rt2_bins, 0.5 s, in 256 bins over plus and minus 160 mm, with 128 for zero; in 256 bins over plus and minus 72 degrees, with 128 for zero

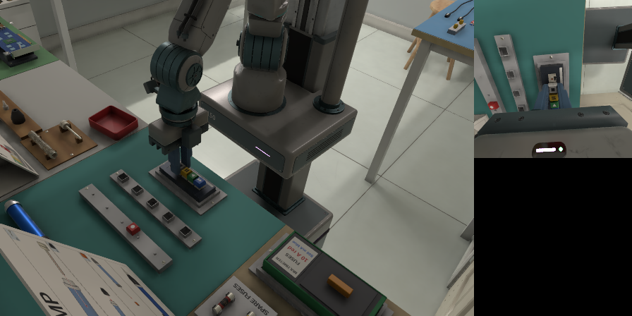R 427 124 45, 1 1 -100, -100 -5 -1, 17. Camera 783 598 610, -55 -49 -67, -71 70 7

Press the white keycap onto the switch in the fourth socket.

0 128 128 139 128 128 128 238
